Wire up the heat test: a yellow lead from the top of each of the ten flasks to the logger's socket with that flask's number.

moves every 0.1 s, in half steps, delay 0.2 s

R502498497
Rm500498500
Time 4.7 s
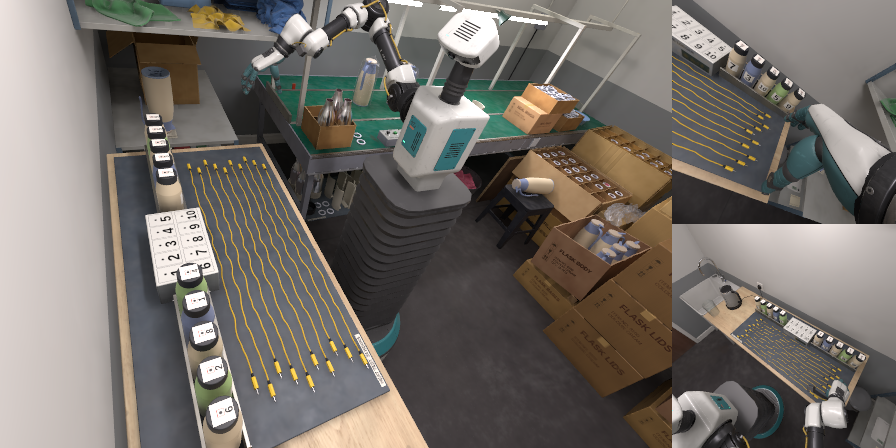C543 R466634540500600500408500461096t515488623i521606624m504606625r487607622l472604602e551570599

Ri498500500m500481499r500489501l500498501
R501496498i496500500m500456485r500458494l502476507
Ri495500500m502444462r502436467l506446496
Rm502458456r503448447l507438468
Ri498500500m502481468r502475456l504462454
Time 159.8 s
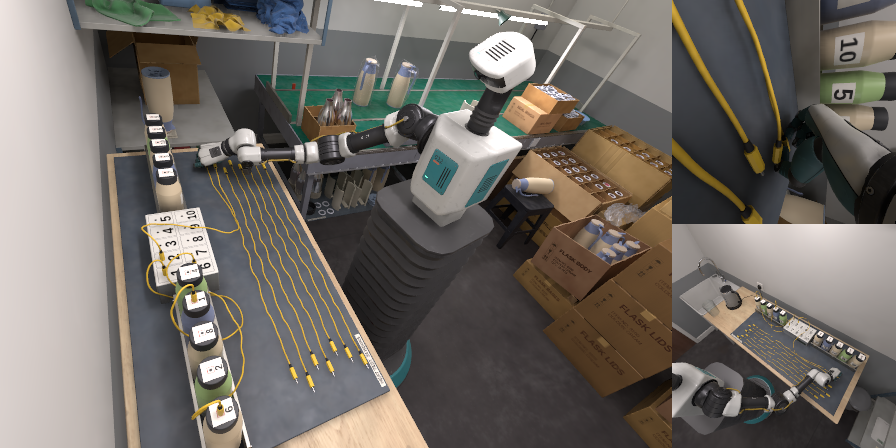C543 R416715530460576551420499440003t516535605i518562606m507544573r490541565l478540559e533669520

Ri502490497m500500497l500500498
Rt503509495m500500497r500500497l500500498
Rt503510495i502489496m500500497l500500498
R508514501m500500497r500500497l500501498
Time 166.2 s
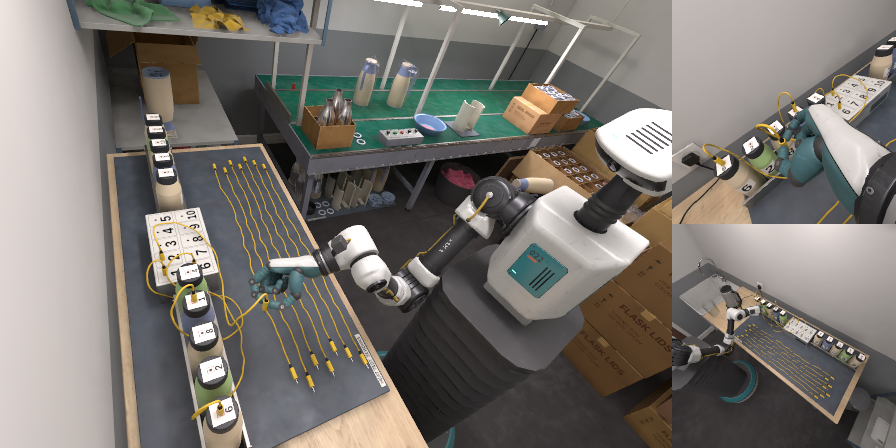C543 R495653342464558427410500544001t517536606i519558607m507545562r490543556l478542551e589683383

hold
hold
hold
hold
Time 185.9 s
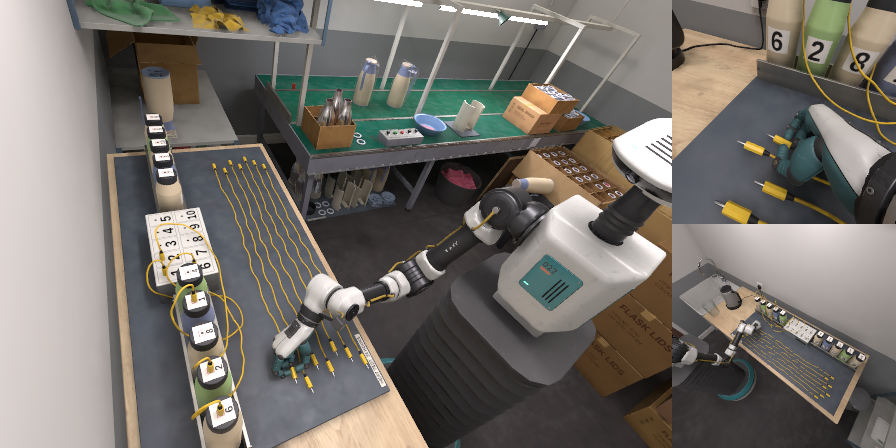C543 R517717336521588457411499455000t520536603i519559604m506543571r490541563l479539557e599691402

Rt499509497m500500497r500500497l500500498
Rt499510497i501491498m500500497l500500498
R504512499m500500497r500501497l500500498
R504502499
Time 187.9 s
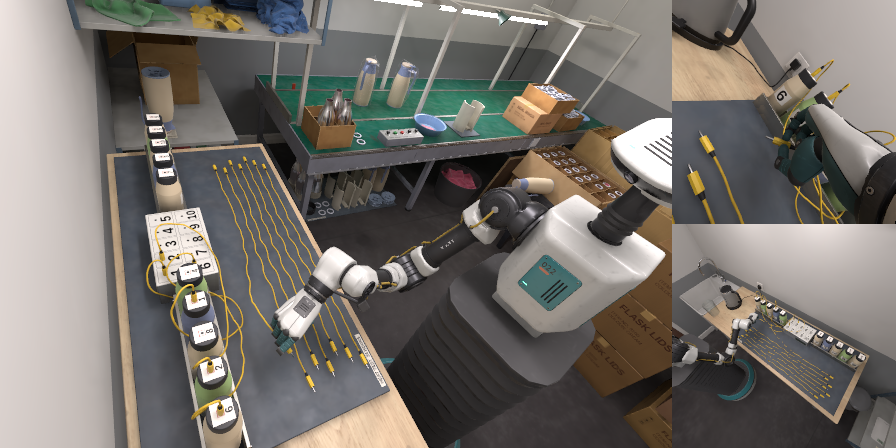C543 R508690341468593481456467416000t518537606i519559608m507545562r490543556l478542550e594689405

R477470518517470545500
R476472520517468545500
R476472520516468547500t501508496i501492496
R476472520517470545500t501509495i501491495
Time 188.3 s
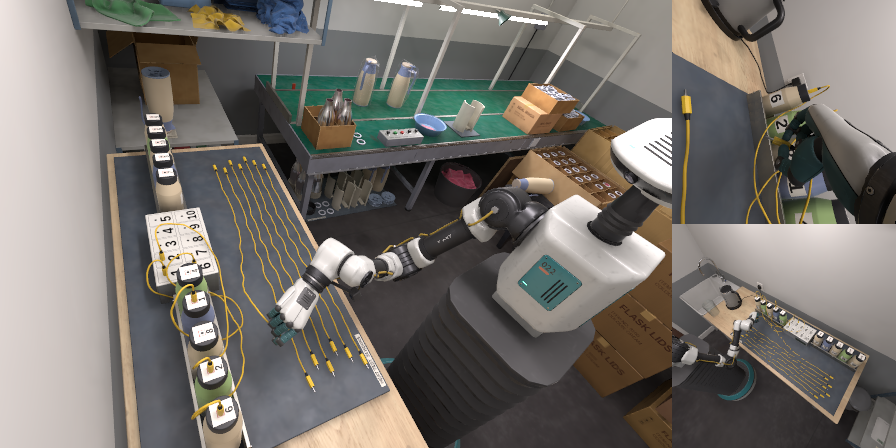C543 R501684345443580482487470406000t518537606i519559608m507545562r490543556l478542550e591687412

R476474520519470546500t502511494i502490494
R476474520519470546500t501506497i501494497
R477476516515472543500
R479478515514474539500
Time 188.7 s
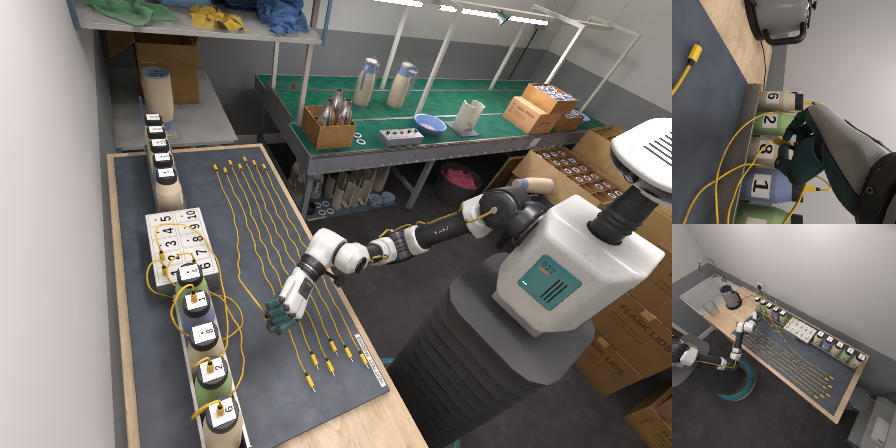C543 R495678349424561476516483403000t518538606i518559608m507545562r490543556l478542550e587682423

R483482513511480530500
R488484510508486522500
R493488507504492513500
hold
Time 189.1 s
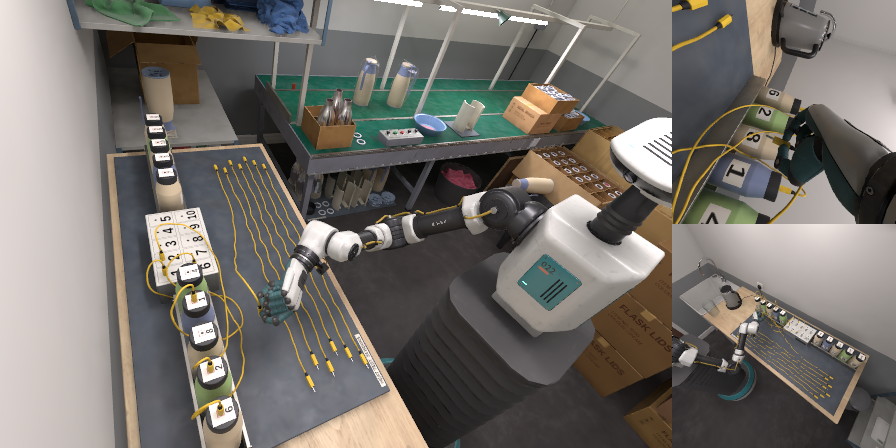C543 R490674352416543467535498406000t518537606i518558608m507545562r490543556l478542550e584677432

hold
hold
hold
R502496498502500500500
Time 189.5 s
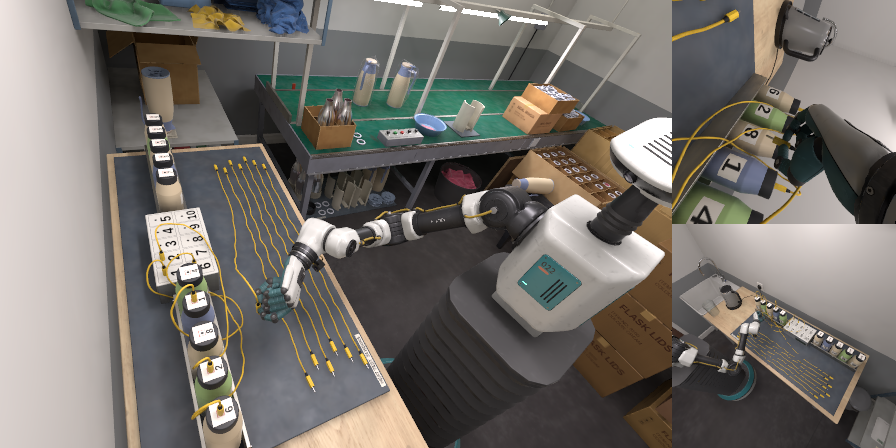C543 R489673353415540466537500407000t518537606i518558608m507545562r490543556l478542550e583675434

hold
B499497500
B498491500
B498485500
B497479500
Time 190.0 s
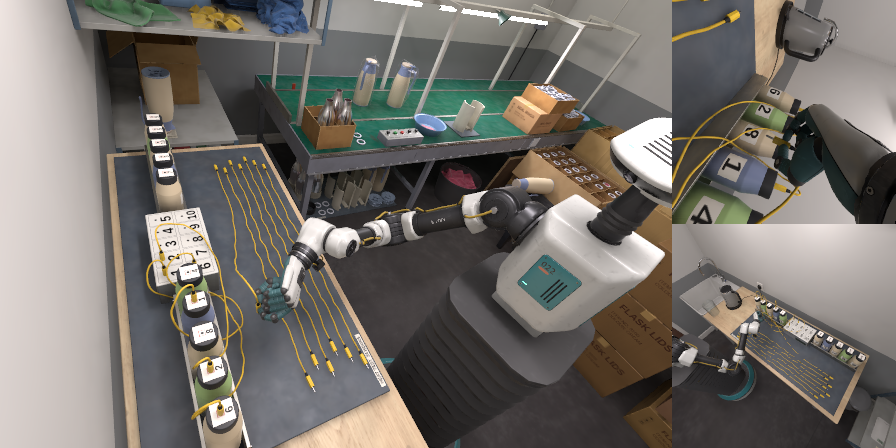C543 R489673353415540466537501407000t518537606i518558608m507545562r490543556l478542550e583675434

B495473501
B494469501
B494465501
B493462500
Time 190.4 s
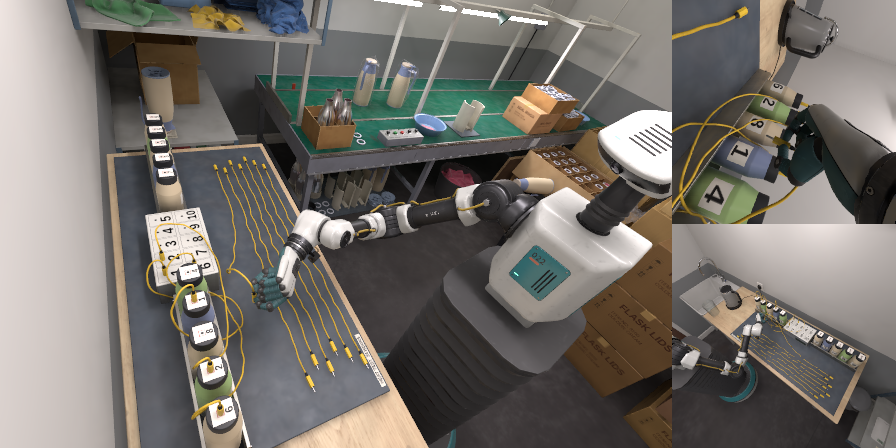C543 R486673360415540466537501407000t518537606i518558608m507545562r490543556l478542550e579674443

B493458500
B493457501
B492456501
B492455501
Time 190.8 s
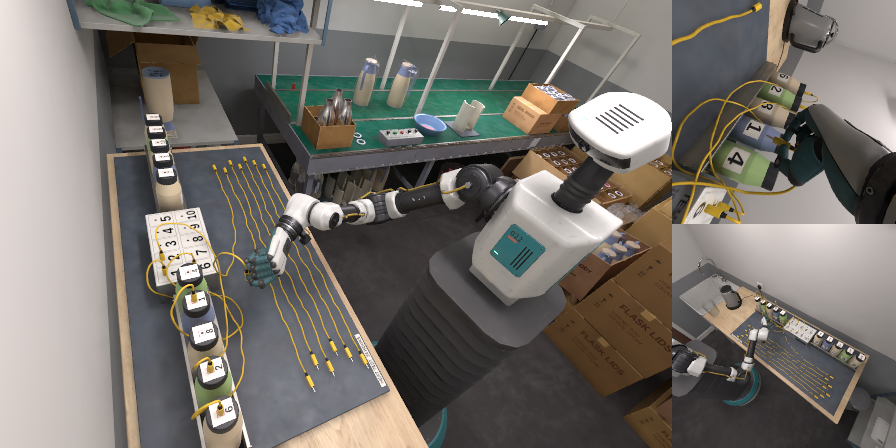C543 R478673376415540466537501407000t518537606i518558608m507545562r490543556l478542550e571675457

B492456500
B492457500
B493460501
B494462501
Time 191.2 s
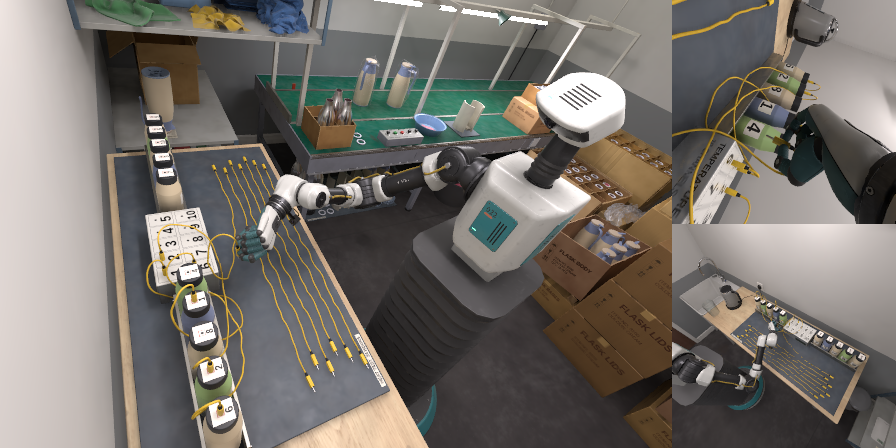C543 R470673394415540466538501407000t518537606i518558608m507545562r490543556l478542550e563675475

B494465501
B494469500
B495474500
B497479500
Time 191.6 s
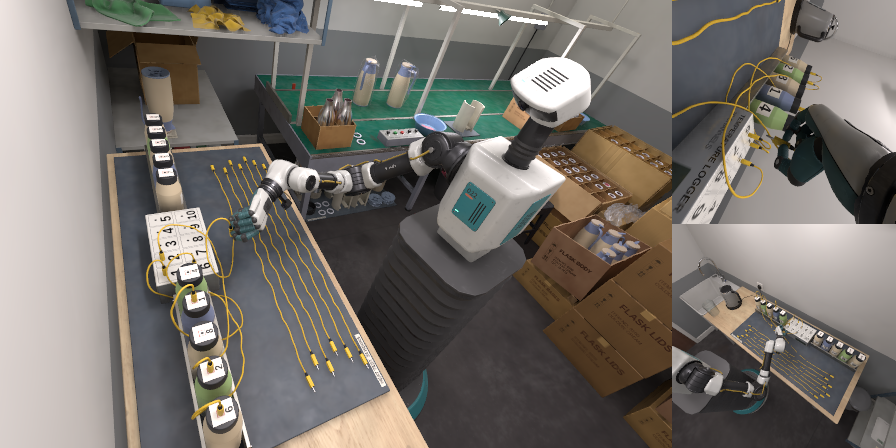C543 R463673409415540465538501407000t518537606i518558608m507545562r490543556l478542550e556675490

B498485501
B498491500
hold
hold
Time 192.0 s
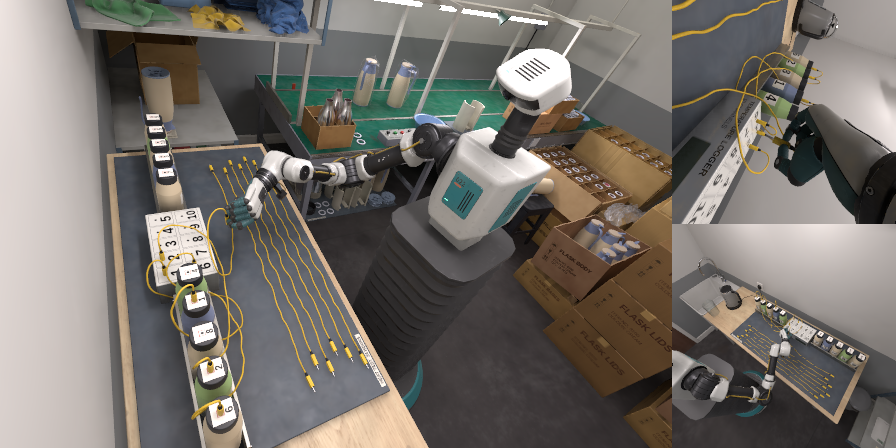C543 R459673418415540465538501408000t518537606i518558608m507545562r490543556l478542550e551675499

hold
hold
R500500502
hold
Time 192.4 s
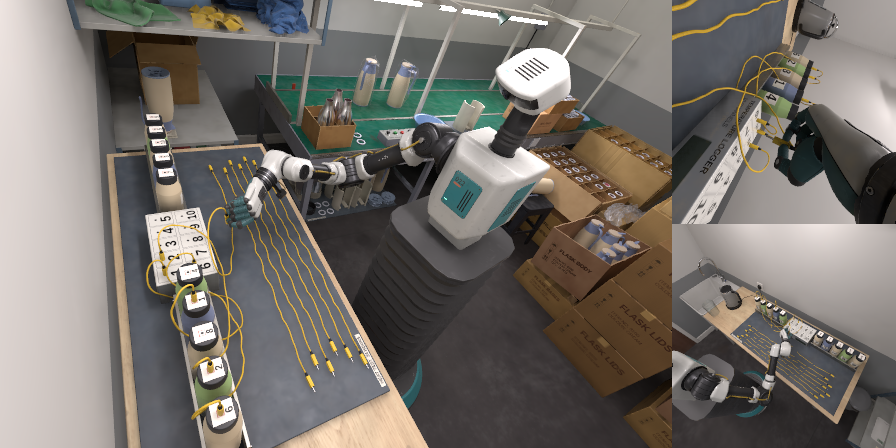C543 R459673418415540465538501408000t518537606i518558608m507545562r490543556l478542550e551675500

hold
hold
hold
R490500486500494500500
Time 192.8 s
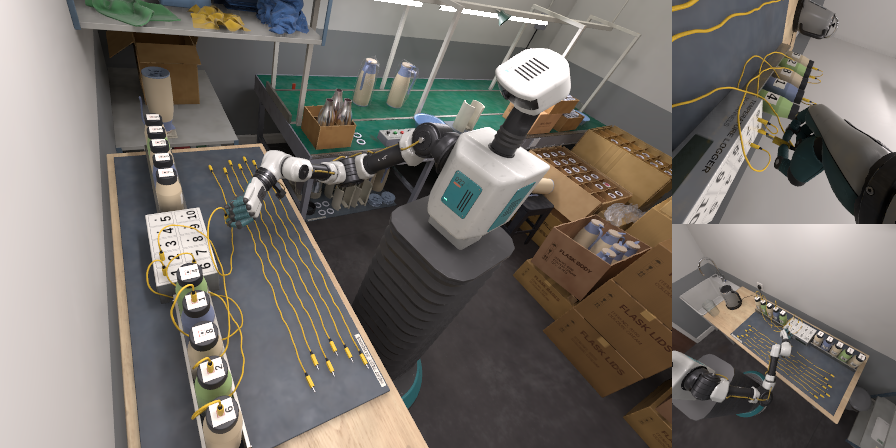C543 R458673419415540465538501407000t518537606i518558608m507545562r490543556l478542550e551675500

R474506475500486500500
R454512459500478500500
R444514447500472500500t500506497
R443514443500472500500
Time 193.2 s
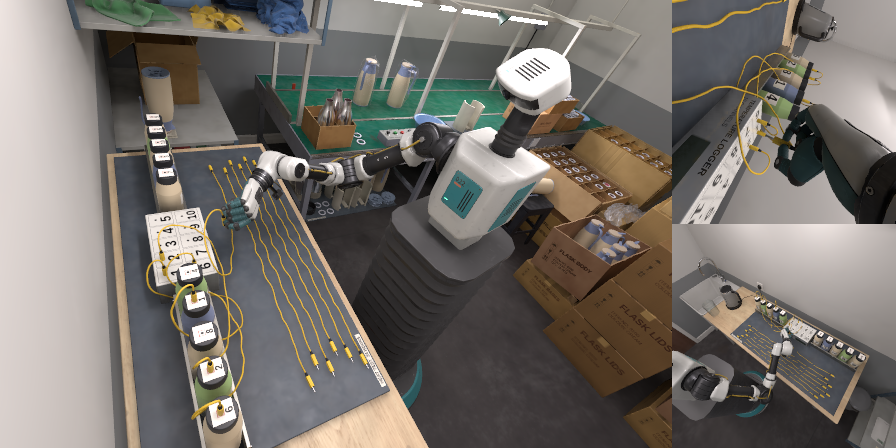C543 R456674416417540462542501409000t518537606i518558608m507545562r490543556l478542550e549675496

R450512448500476498500t500508496i501492496
R465508459500486500500t501509495i502491495
R477502471t501511494i502490494
R490500488t501509495i502491495
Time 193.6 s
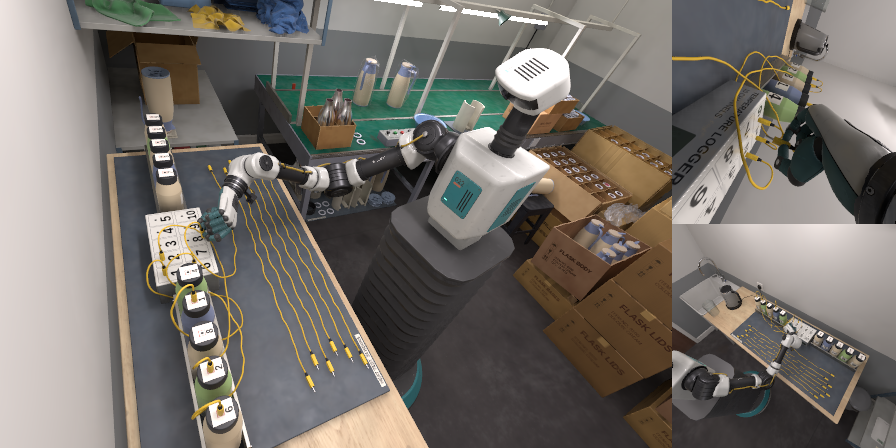C543 R444678405426540447558500419000t518537606i518558608m507545562r490543556l478542550e538670478

Rt500505497i501494497
hold
hold
R502496498t500506497
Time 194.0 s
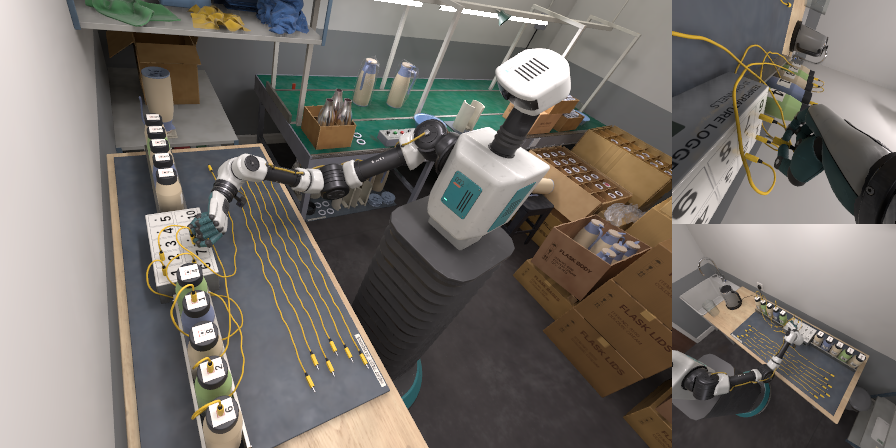C543 R441678401427540445560500420000t518537606i518558608m507545562r490543556l478542550e535667472

hold
hold
hold
hold
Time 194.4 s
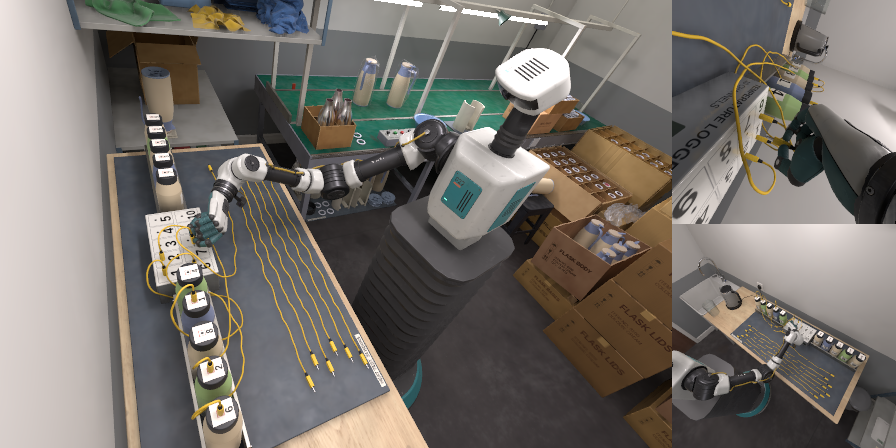C543 R441678401427540445560500420000t518537606i518558608m507545562r490543556l478542550e535667472

R504496501
R504496503
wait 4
R499512496500500502500
R493528495501500504500
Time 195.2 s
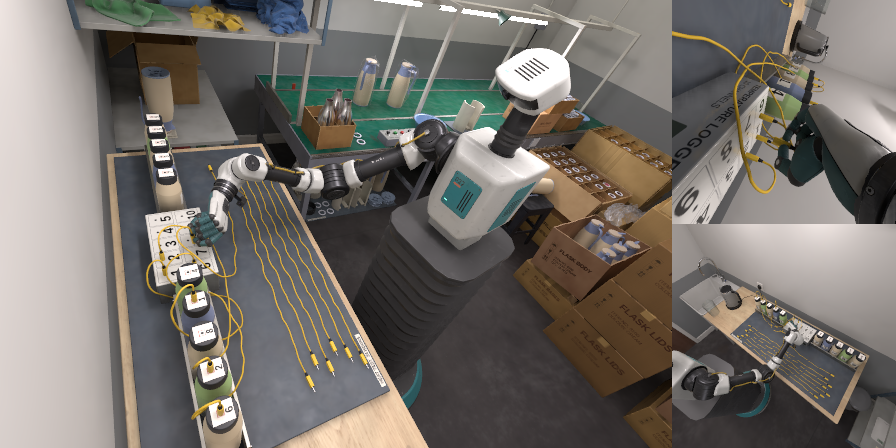C543 R441678402427540445560500420000t518537606i518558608m507545562r490543556l478542550e535667472

R493532495501500504500
R498522498
R502516498
R504512501
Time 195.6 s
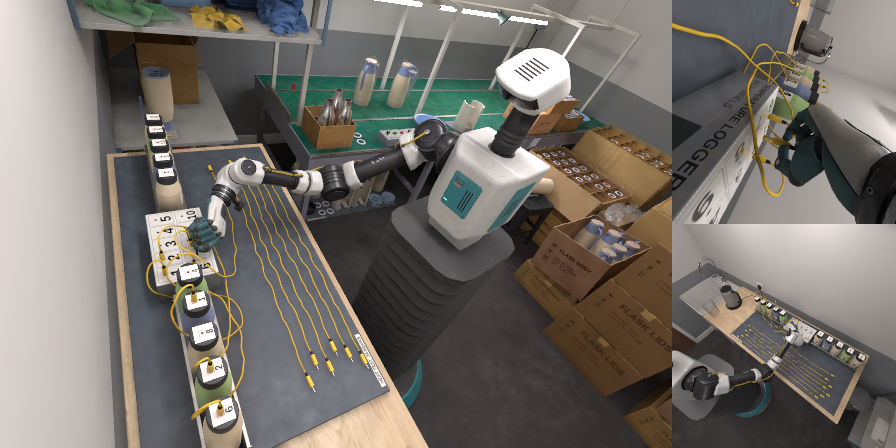C543 R439683401426539445560502420000t518537606i518558608m507545562r490543556l478542550e535667470

R504510501
R504508499
hold
R502502500
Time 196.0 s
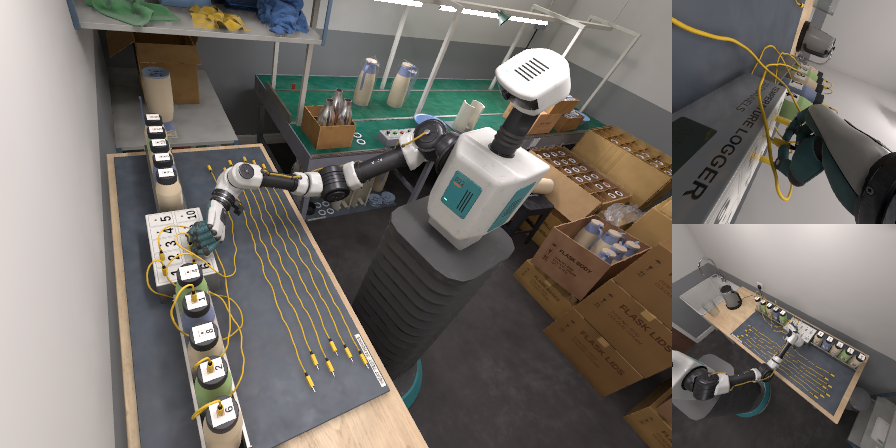C543 R439686401426539445560502420000t518537606i518558608m507545562r490543556l478542550e535668470

Rt502508496i502492496
Rt502509495i502491495
Rt502511494i502490494
Rt502512494i502488493
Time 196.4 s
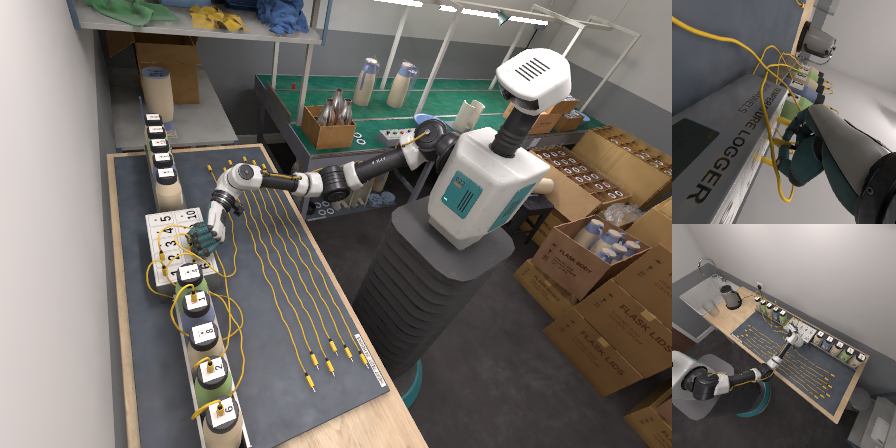C543 R439687401426538445560502420000t517537606i518558608m507545562r490543556l478542550e535668470

R504502501498500500500t503519488i503482488m500500501r500500501l500500501
R504502503496500499500t504523484i504479484
R502504502494500497500i504478484
R502506502i504477483r500501500
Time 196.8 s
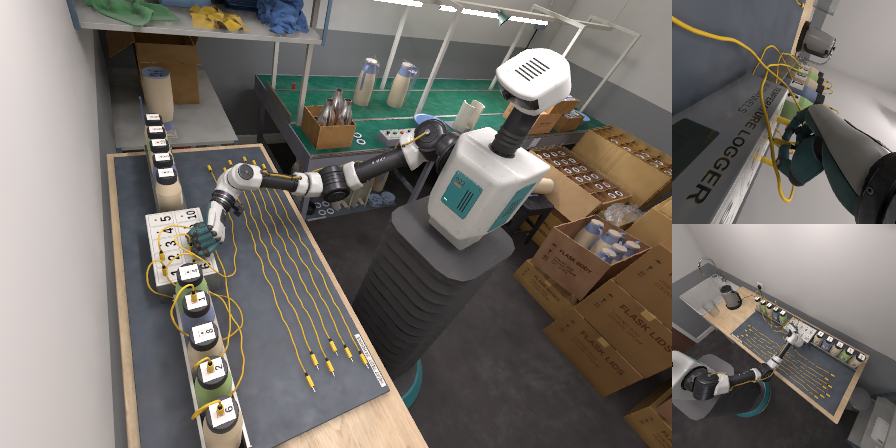C543 R439687401426538445560501420000t517538606i519559608m507545562r490543556l478542551e535668470

R502508502498500498500t505523484
R504510501m500500499
R502512500498500498500
R502512500499500496500
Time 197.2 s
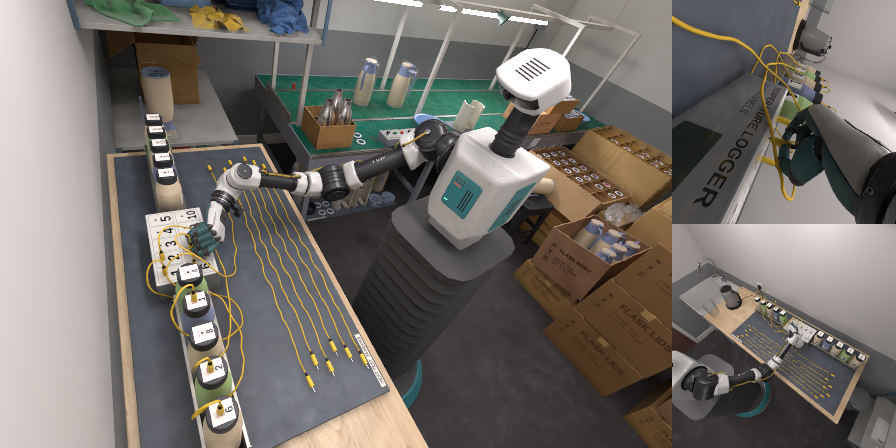C543 R439688401426537444560498420000t517538606i519559608m506545563r490543556l478542551e534667470

R504514503497500493500
R504518503495500495500
R504520503496500501500
R508518501500500510500
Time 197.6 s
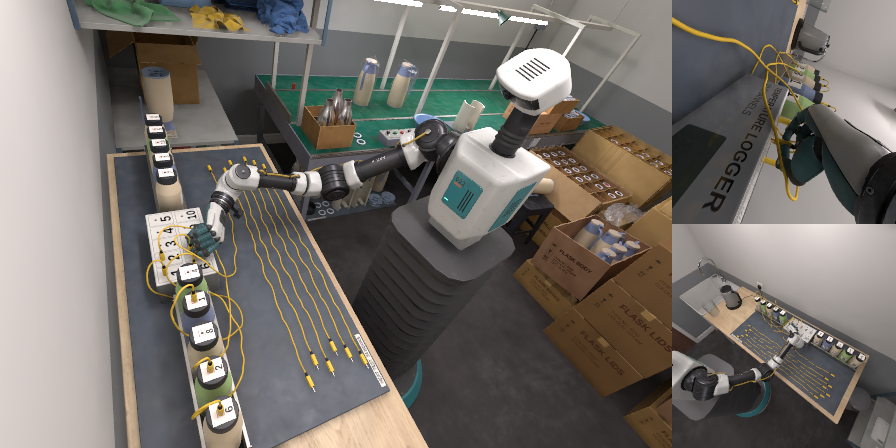C543 R439689401427538443560496420000t517538606i519559608m507545562r490543556l478542551e534667470

R508518499508500512500
R507516497515500505500
R504516499515500495500
R502514498507500485500
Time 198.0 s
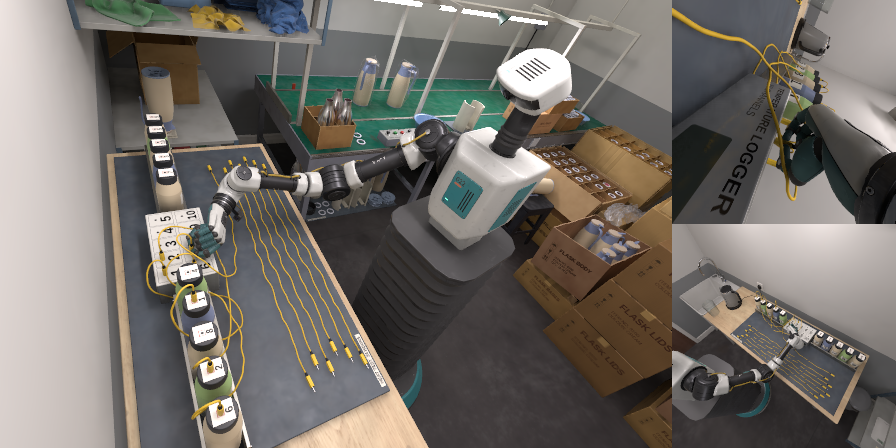C543 R439689401425533443560498420000t515539606i518559608m507545562r490543556l478542551e535668471

R502512500501500486500
R506510503496500497500
R506510503495500505500
hold
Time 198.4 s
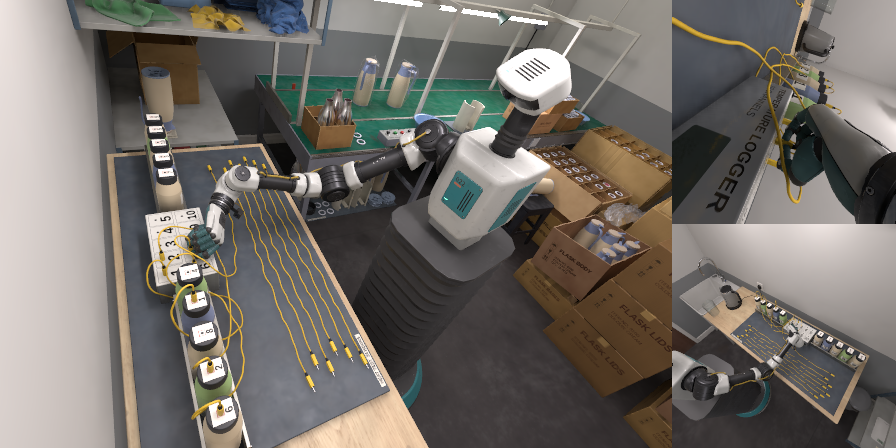C543 R439690401427541445560498420000t515539606i519559608m507545562r490543556l478542551e534667469

hold
hold
R506504501
R504498501
R504494501
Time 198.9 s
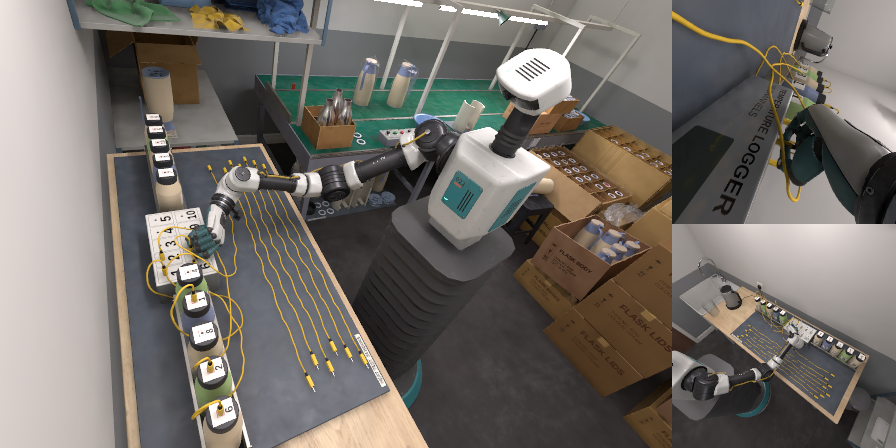C543 R439690401426537444560498420000t515539606i519559608m507545562r490543556l478542551e534667470

R504490501
hold
R506492501t504520486i504480486r500500499l500500499
Rt504519487
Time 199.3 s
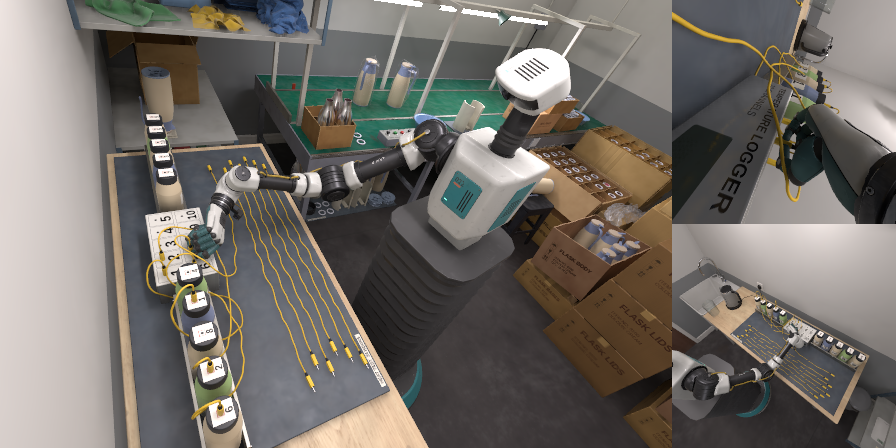C543 R439690401426538444560498420000t517539606i519558608m507545562r490543556l478542551e534667470

Rt504522485i504479485
Rt504524483i505477483l501500500
hold
Rt504521485i505479484m500499501r500500501l501500501
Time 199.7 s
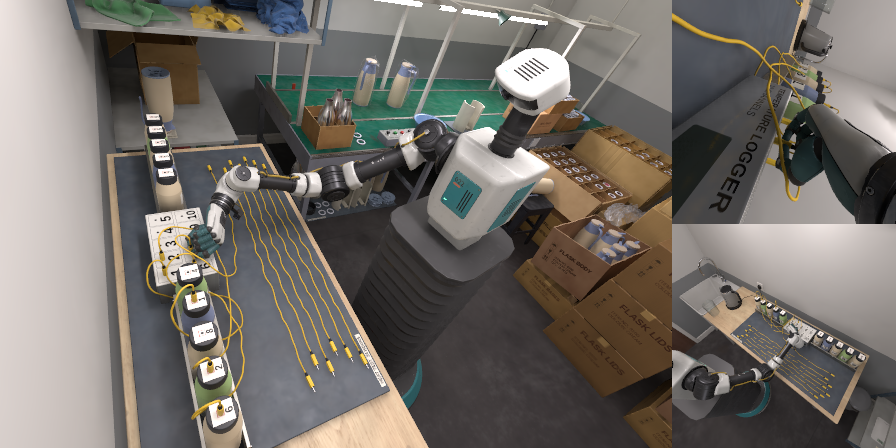C543 R439690401426538444560498420000t517538606i518558608m507545562r490543556l478542551e535668470

Rt502510494i502488492m500499505r500499502
Rt501497500i500501498m500500508r500498505l501498505
Rt501491500i499506499m500499510r500497508l501498508
Rt501490500i500507499r500498507
Rt500492500i499506500l500499504
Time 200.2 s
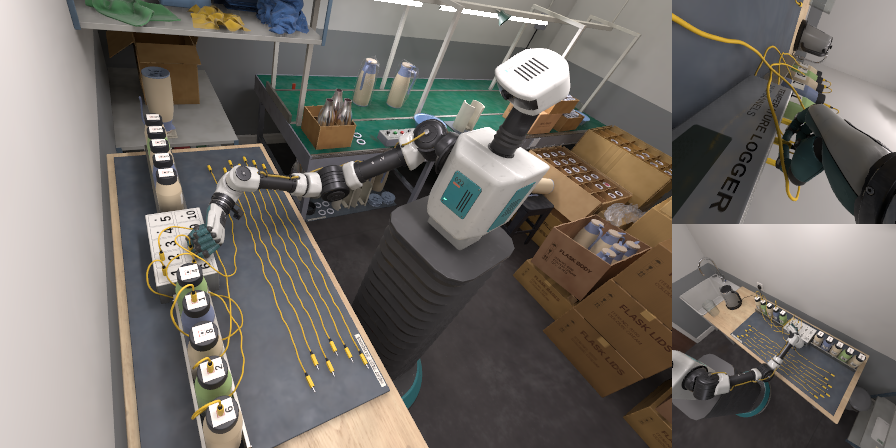C543 R439690401426538444560498420000t517538606i518558608m507544567r490542558l479541552e535668470

Rt500497500i500502500r500500502
Rt500501500m500500501r500500502l500500501
Rt500501500i500499500
R504498499
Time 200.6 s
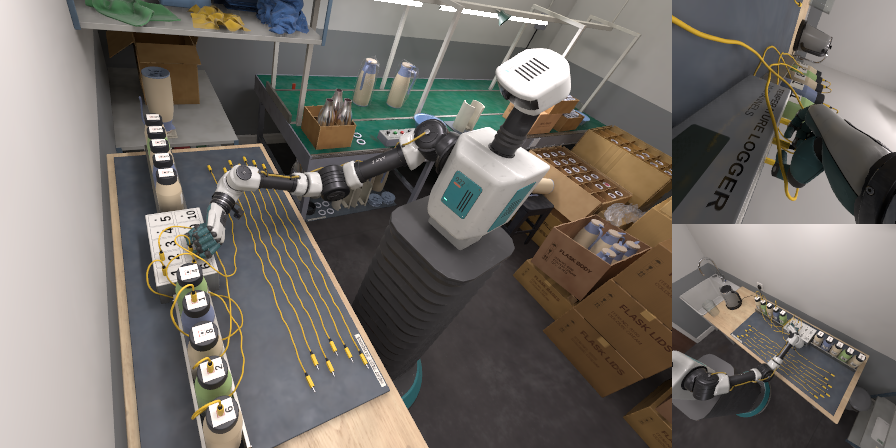C543 R439689401426538444560498420011t518528606i518565607m507543574r490540565l479539559e535667470

R504498501
R506498501
R513492508
R527484519
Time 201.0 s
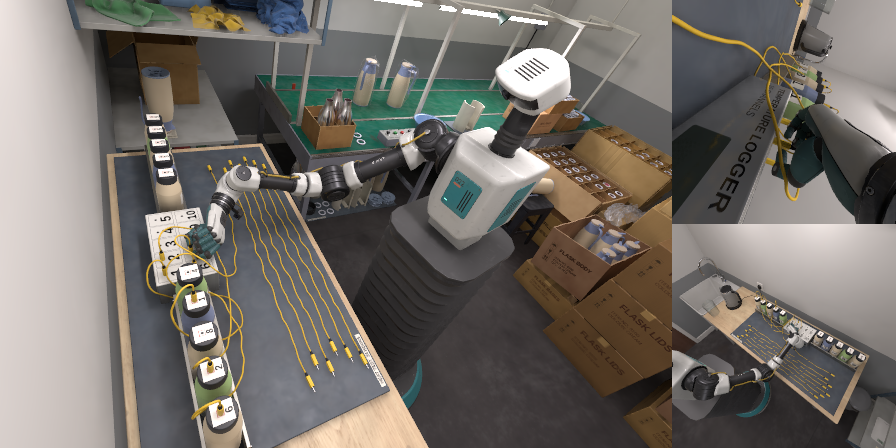C543 R439690401426538444560498420010t518529606i518565607m507543574r490540566l479539560e535668470

R533478541503504496500
R532478569506512491500
R521482587509522481500
R510490591513532472500
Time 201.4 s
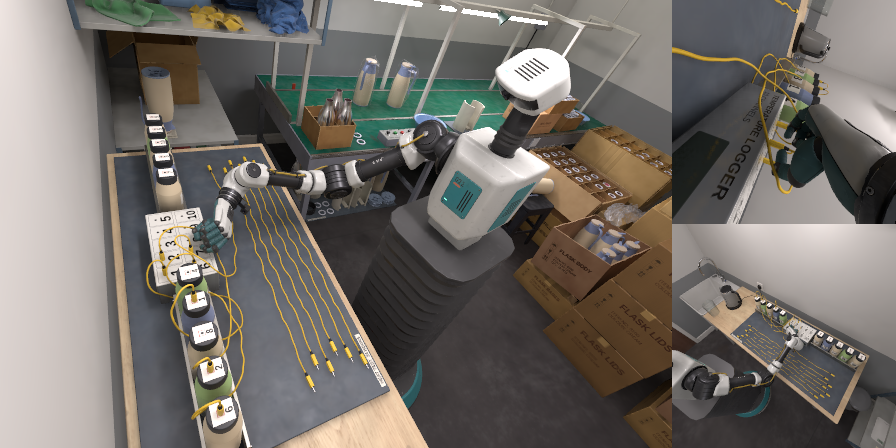C543 R443688405426539445559498419010t518529606i518565607m507543574r490540566l479539560e538670477

R498494591516538468500
R492498590516542468500
R487500595516544468500
R486500601514546470500
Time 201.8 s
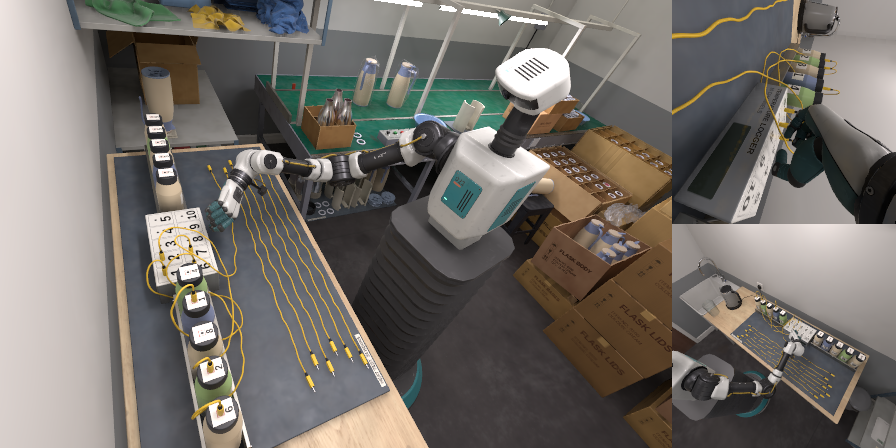C543 R445687428426559468537497407010t518529606i518565607m507543574r490540566l479539560e542670493

R485500605511548472500
R485502607511548475500
R486502613510550477500
R485500615510552479500
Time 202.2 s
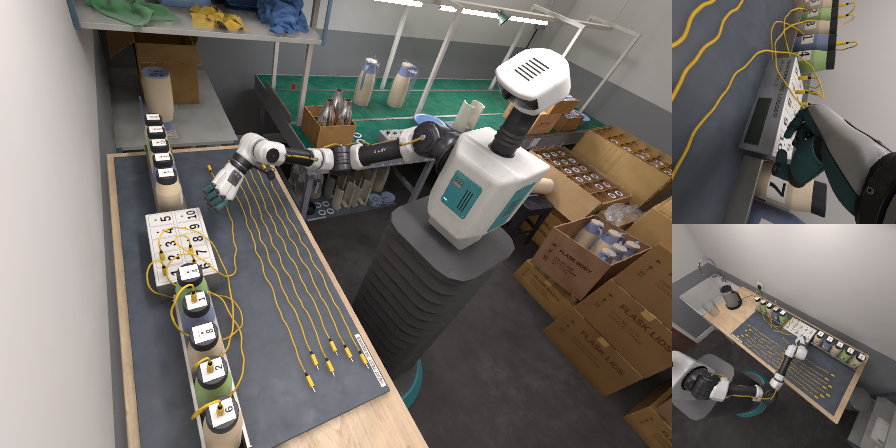C543 R442688447433574494509500400010t518529606i518565607m507543574r490540566l479539560e542666502

R485500619509554483500
R483502619506554489500
R484502621505552493500
R484502623505552497500
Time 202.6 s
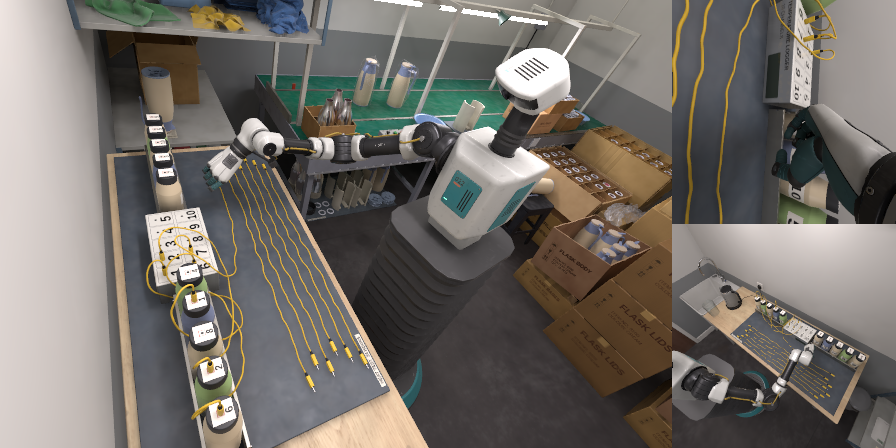C543 R439689473448582522473508404010t518529606i518565607m507543574r490540566l479539560e542660510

R484500623504552503500
R484502623503552509500
R484504621504552513500
R482510621503552517500
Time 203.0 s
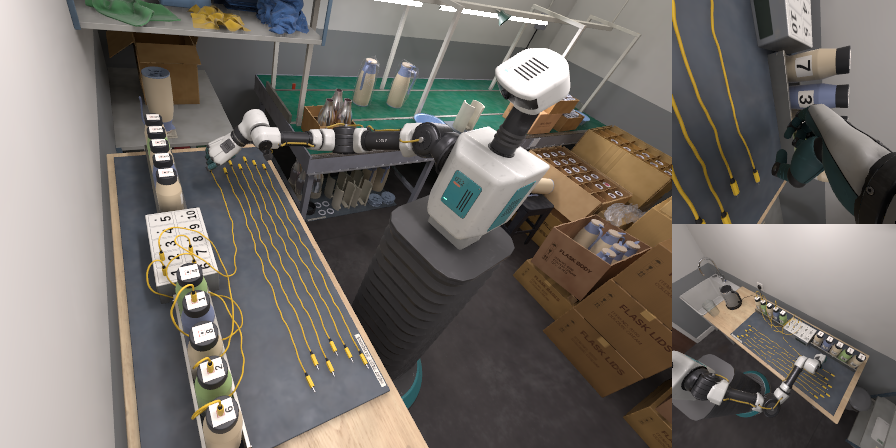C543 R435691503464583543436511424010t518529606i518565607m507543574r490540566l479539560e544654517

R478524602503546519500
R475542571503538517500
R476548532502524513500
R483544505503512507500
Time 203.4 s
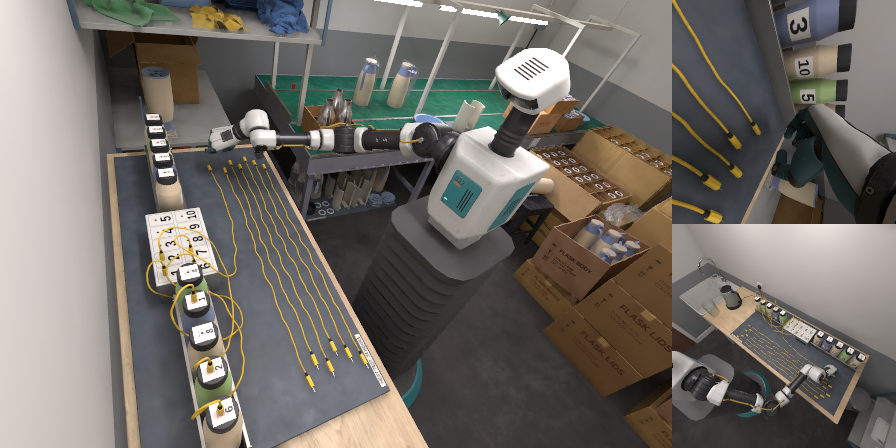C543 R430695527472579555413504450010t518529606i518565607m507543574r490540566l479539560e545654518

R489528492
R497510491502500502500
hold
hold
